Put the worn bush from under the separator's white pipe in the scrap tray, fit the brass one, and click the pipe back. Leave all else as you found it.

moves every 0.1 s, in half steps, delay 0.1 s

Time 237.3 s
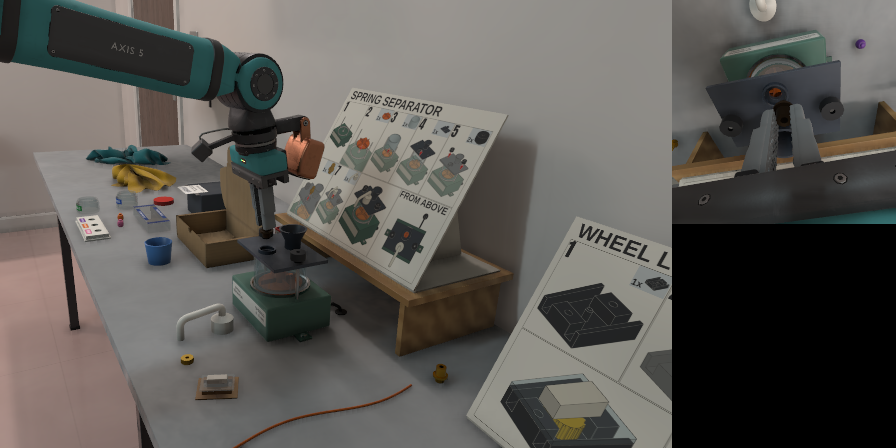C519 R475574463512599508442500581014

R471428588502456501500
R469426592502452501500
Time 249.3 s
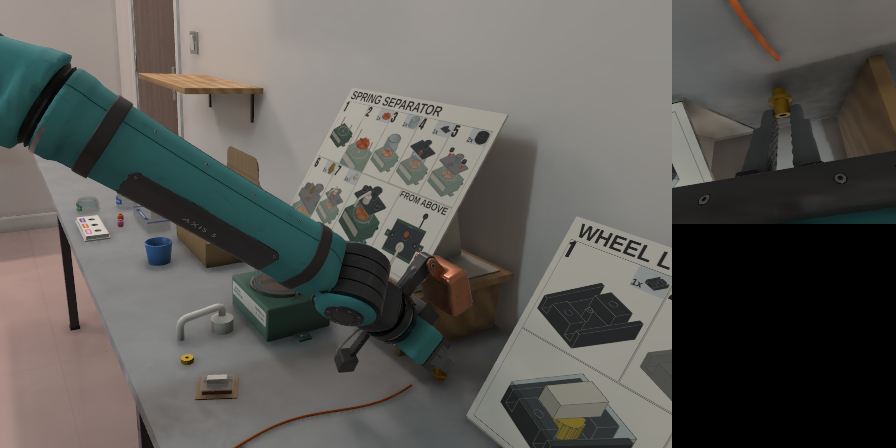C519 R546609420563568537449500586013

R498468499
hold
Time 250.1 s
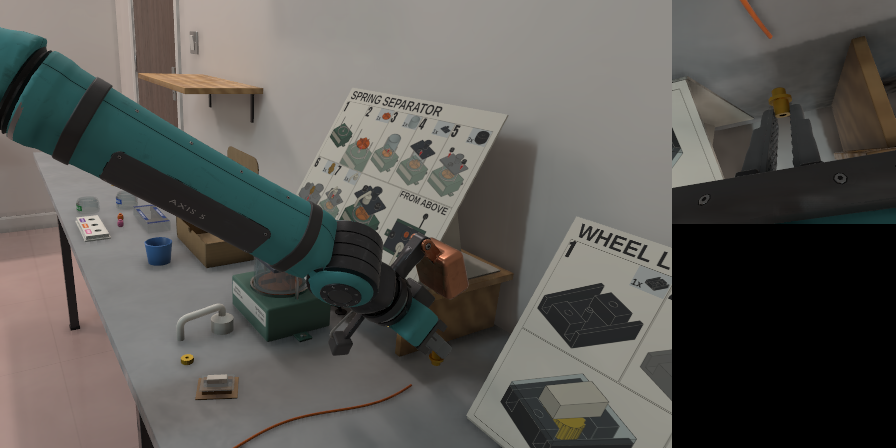C519 R542603420563568537449500586013

R388432497
R383432506500498500500
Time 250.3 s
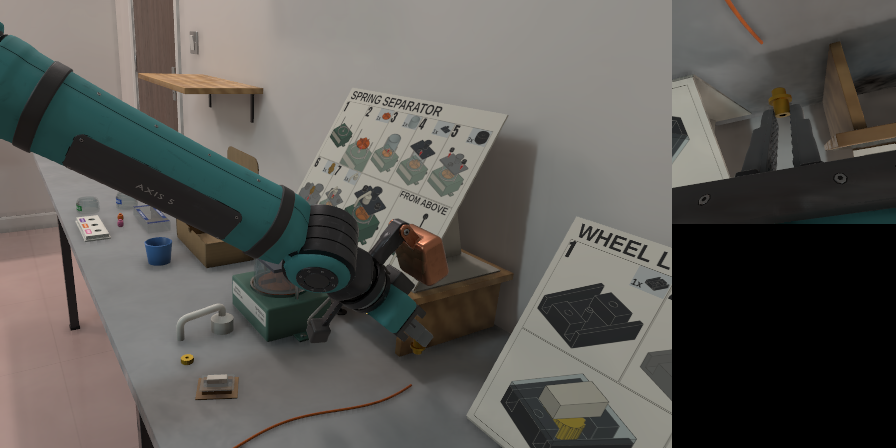C519 R534597419563568537449500586013

R383434517
R383434528500498500500
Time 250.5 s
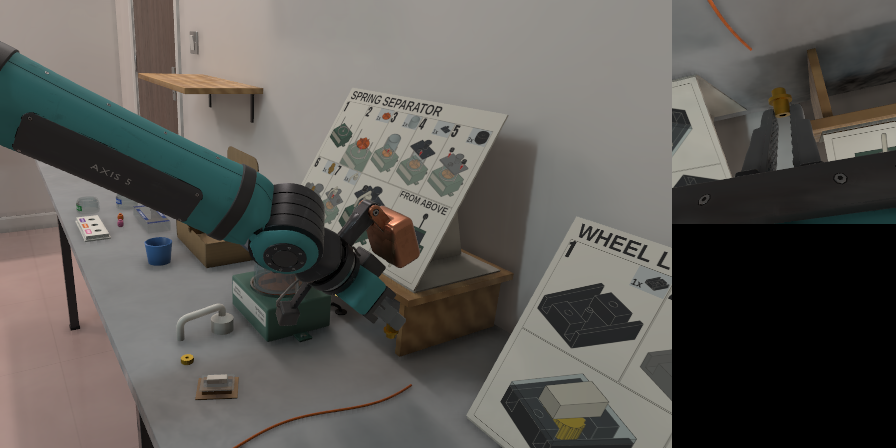C519 R524592419563568538449500586013

R385438541
R388442552
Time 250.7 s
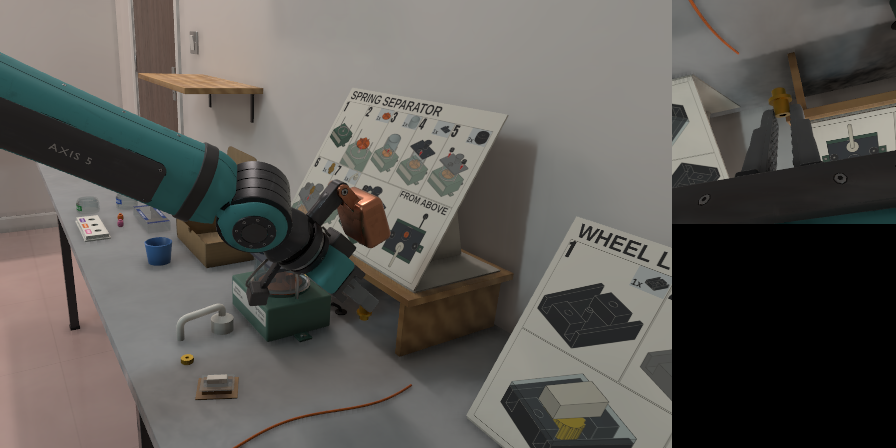C519 R511585423563568538448500586013

R394448564500498500500
R400452577
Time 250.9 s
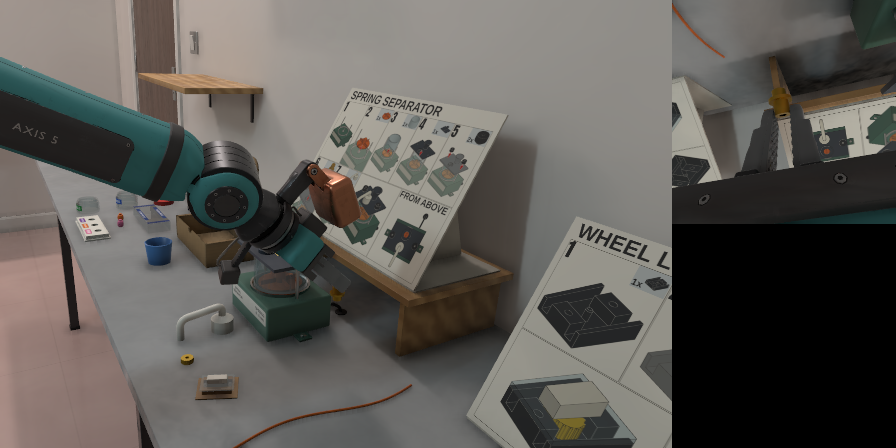C519 R504581427563568538448500586013

R405456587
R411462596502498501500
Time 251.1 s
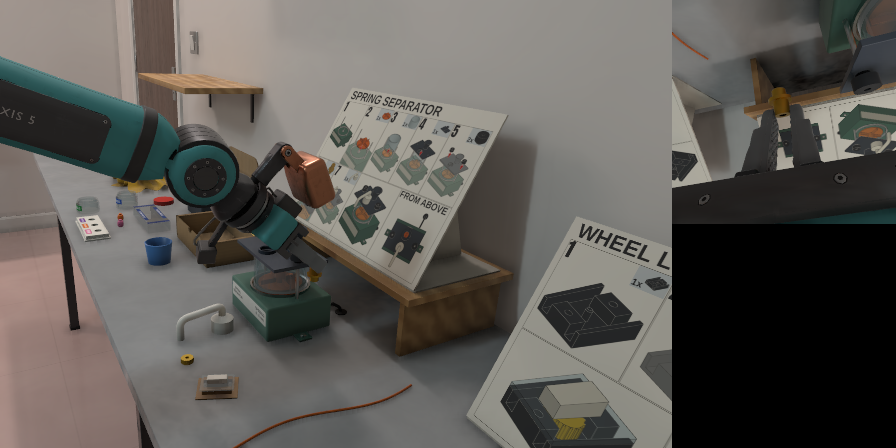C519 R496577433563568538448501585013

R420468604
R427474608
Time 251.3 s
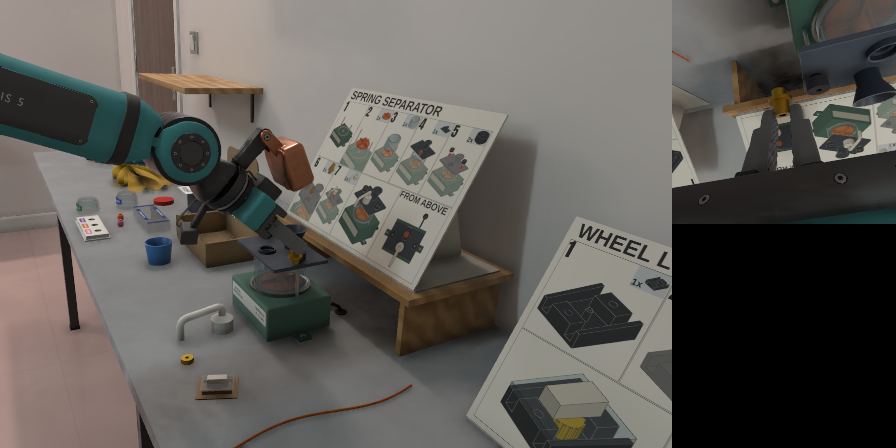C519 R488574442563568538448500585013

R437494602500498500500
R450516589
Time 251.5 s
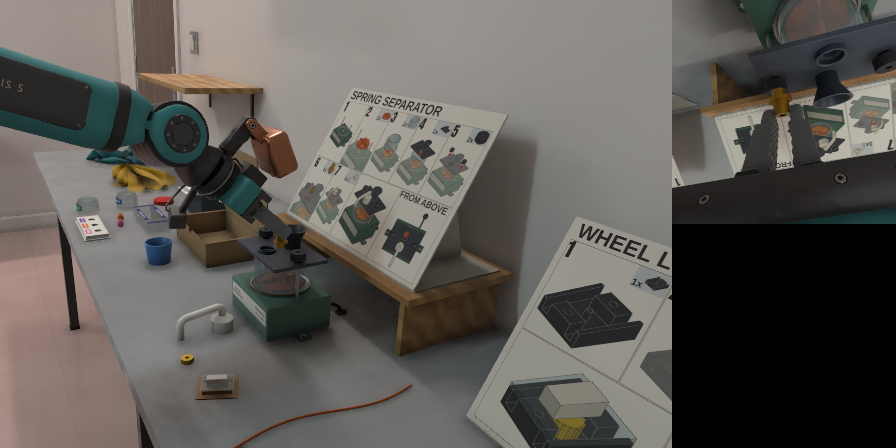C519 R482572451563568538448500585013

R467534557
R485536528502498501500
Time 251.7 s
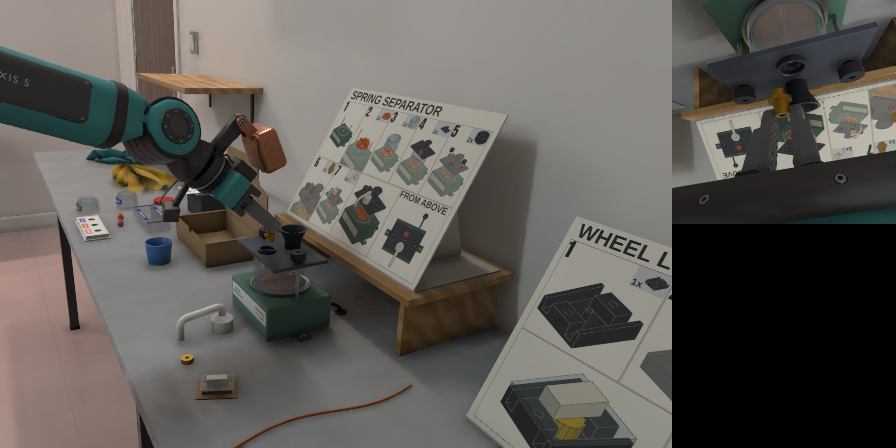C519 R478574458563568538447501585013

R494524506
R498510499
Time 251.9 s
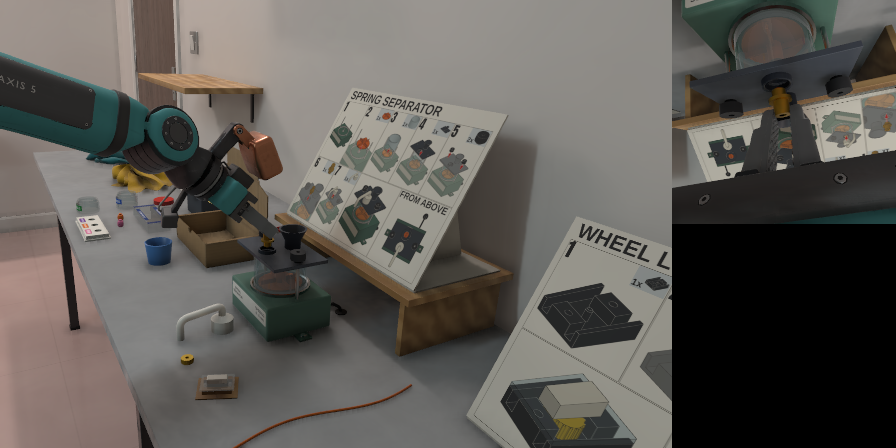C519 R477578461562568539447500585013

hold
hold
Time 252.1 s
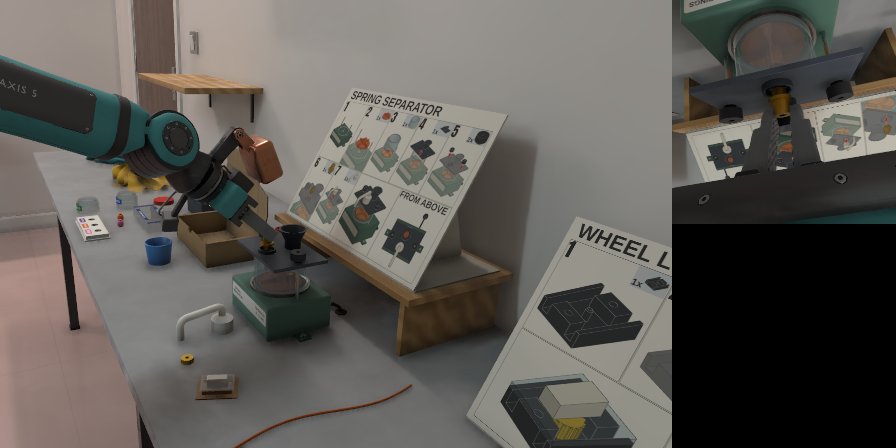C519 R477579461562568539447500585013

hold
hold
R499498497
R500498496
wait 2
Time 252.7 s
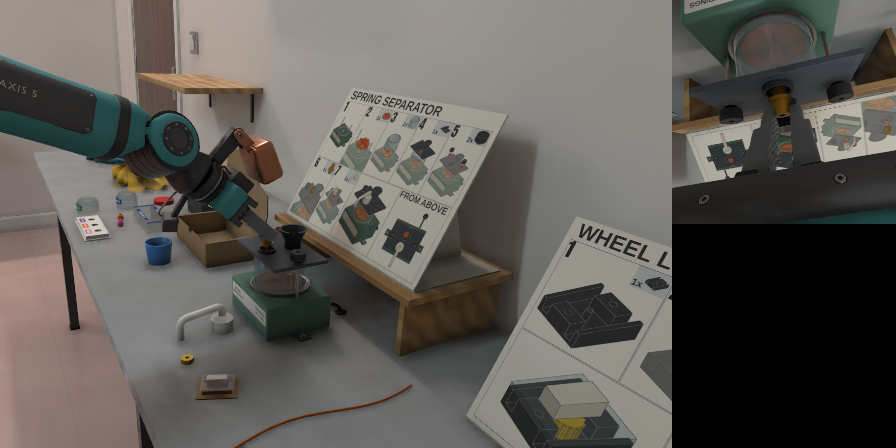C519 R477579460562568539447500585013

hold
R498500499
R497502501
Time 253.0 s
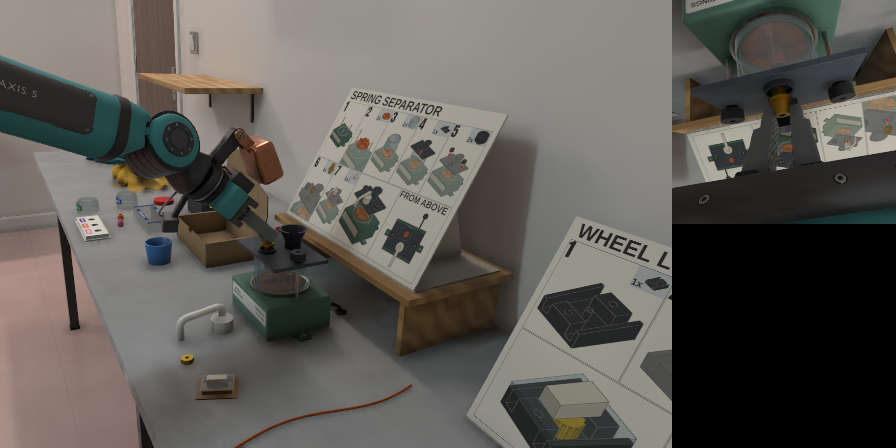C519 R477579460562568539447500585013

R496506500
R497508498
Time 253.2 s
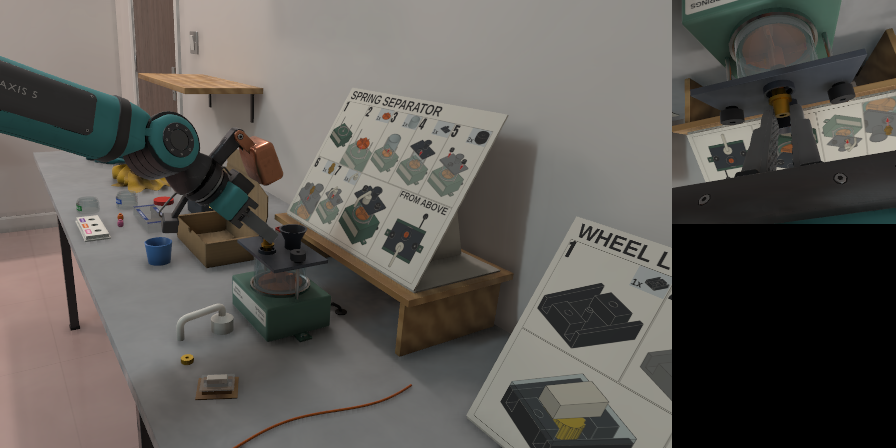C519 R477579460562568539447500585013

R498512499
R498512499
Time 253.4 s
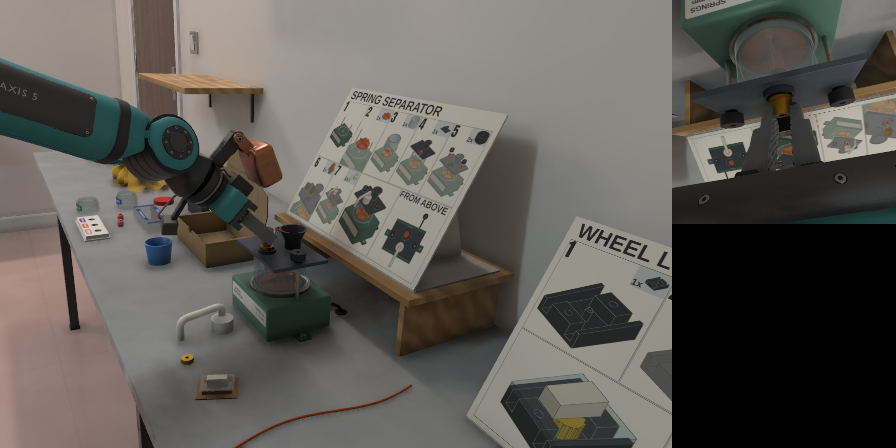C519 R477580460562568539447500585013

R500508500
R498502499
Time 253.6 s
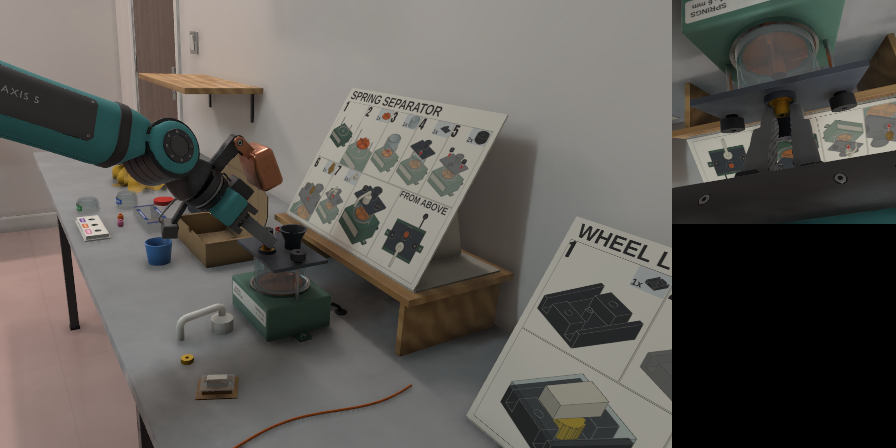C519 R477582460562568539447500585013

hold
hold
R498498499501500498514
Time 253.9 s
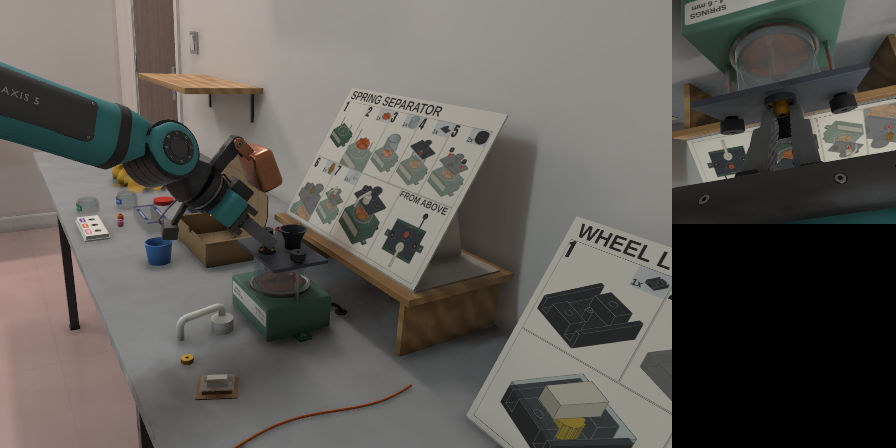C519 R477582460562568539447500585013

hold
hold
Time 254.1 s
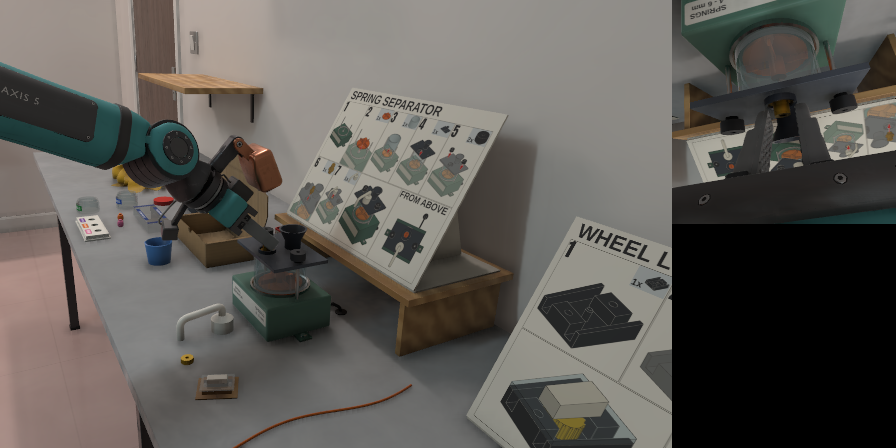C519 R477582460562567539447500585027

hold
R494492494
R484482488
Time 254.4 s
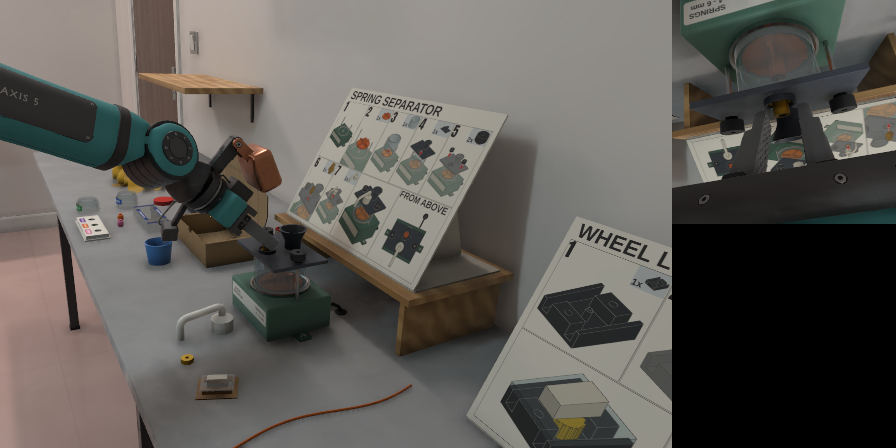C519 R477582460562567539447500585027

R467488477499500502507
R446512466498500503500
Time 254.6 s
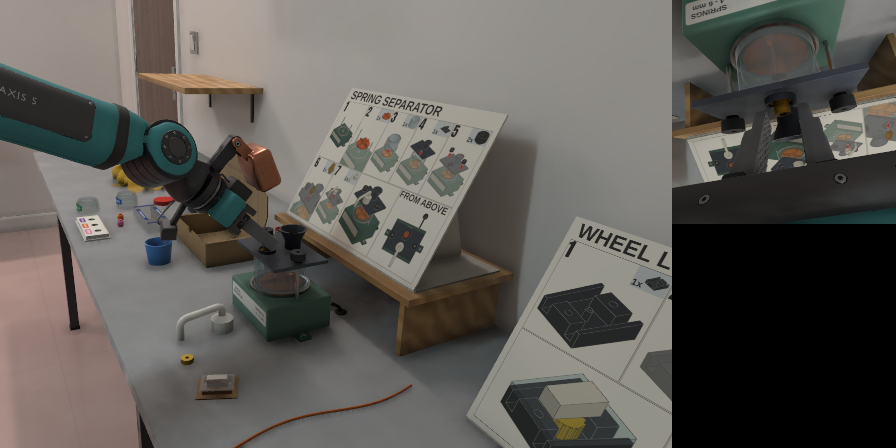C519 R476581460562567539447500585027

R431542456497500505500
R422562451496500507500
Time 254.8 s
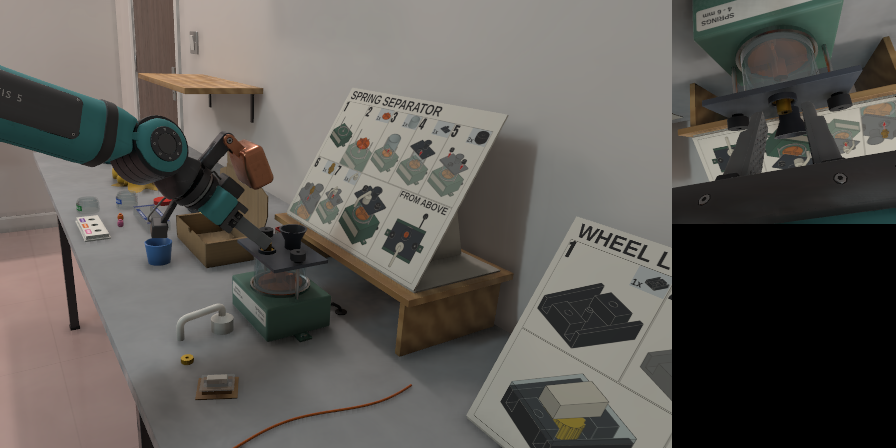C519 R471582456562568539447500585034

R421570450496500507500
R422572451496500507500
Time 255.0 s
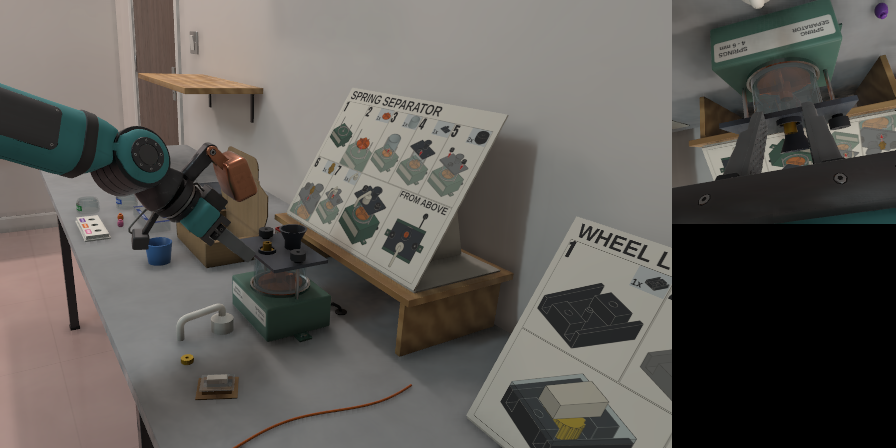C519 R464587452561570538447500585034

R436566459497500505500
R456556472
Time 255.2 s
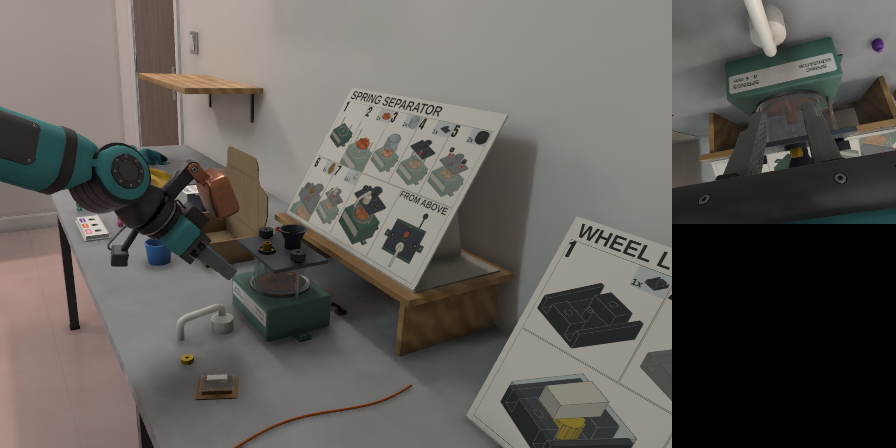C519 R458594448559571537447500585034

R478540486
R492524495
